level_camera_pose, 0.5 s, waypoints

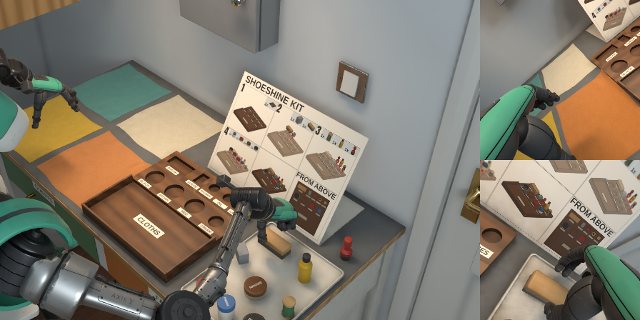R 89 1110 1040, 0 100 1, 71 -1 70, 49, tips 15 16 124, 24 80 125, 6 80 125, -10 40 66, -21 39 59. L -481 959 1312, 0 100 0, -74 0 -67, 96, tips 15 12 123, 21 -106 124, 4 -106 125, -13 -107 122, -28 -104 102. Base. Camera 1172, 0 65 76, 100 -1 0
R522778510500600501571499570049t500500500i500500500m500500500r500500500l500500500 L380740578500600500426500433096t500500500i500500500m500500500r500500500l500500500 B500500500

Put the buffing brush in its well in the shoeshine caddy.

R522783510500600501571499570053t500497500i500500501m500501500r500500501l501500501
